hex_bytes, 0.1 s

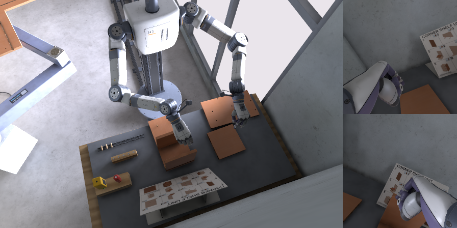R 105 1157 391, 40 87 -28, 27 -40 -87, 0, tips 21 44 80, 17 48 125, 6 44 75, -10 40 66, -23 38 59. L 359 1200 491, -13 86 -49, -38 41 83, 0, tips 21 -44 80, 18 -48 125, 6 -44 74, -10 -40 66, -22 -39 60. Base. Camera 1412, 0 90 43, 100 0 0

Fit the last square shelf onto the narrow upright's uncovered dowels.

93B8488937FD82C82CFFF80080080080080080080080080080080080080080080071072479C80780A7D9FFF800800800800800800800800800800800800800800800800800800
